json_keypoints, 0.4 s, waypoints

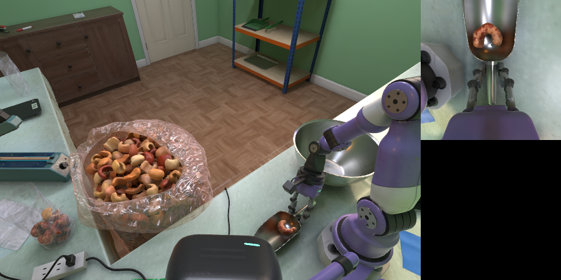R 144 25 774, -20 39 -90, 98 8 -18, 27. Camera -3 397 1388, 62 -40 -68, -58 -81 -6
{"arm": {"points": [167.2, -21.9, 881.7, 120.4, 22.8, 777.9, 166.9, 26.4, 769.4]}}

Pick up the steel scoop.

{"arm": {"points": [167.5, -22.0, 883.6, 134.2, 24.3, 777.6, 153.8, 25.7, 773.9]}}
